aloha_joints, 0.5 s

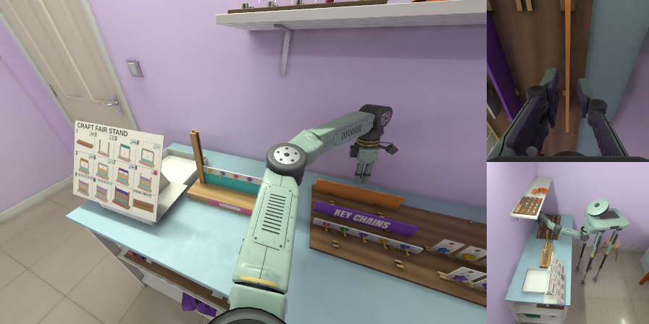R joints 8 102 87 54 73 91 44, 750 -430 130, -6 -20 -98, 95 -30 0, 22. Torso joints 609. Base. Head 3 36. Camera 244 4 554, 81 4 -59, 5 -100 0
[0.137, 1.786, 1.518, 0.935, 1.282, 1.588, 0.772, 0.18, 0.609, 0.000, 0.000, 0.000, 0.051, 0.626]

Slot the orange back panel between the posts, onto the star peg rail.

[0.164, 1.765, 1.531, 0.921, 1.295, 1.567, 0.765, 0.18, 0.609, 0.000, 0.000, 0.000, 0.051, 0.626]
